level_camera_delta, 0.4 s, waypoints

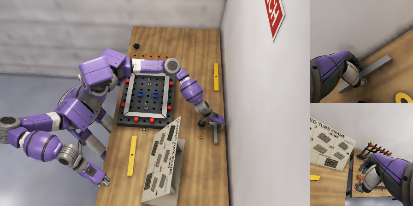R -273 1203 418, 0 100 0, 88 0 -48, 40, tips 15 19 124, 24 75 126, 7 75 126, -10 41 66. L 340 1509 851, 0 100 0, -100 0 8, 24, tips 15 -27 124, 24 -66 125, 6 -66 125, -10 -40 66. Base. Camera 1529, -2 82 57, 100 2 0

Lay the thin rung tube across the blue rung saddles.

R500500500500500499501t500500500m500500500r500500500 L500500500500500500479t500493500i499504500m500503500r500500500 B499500500
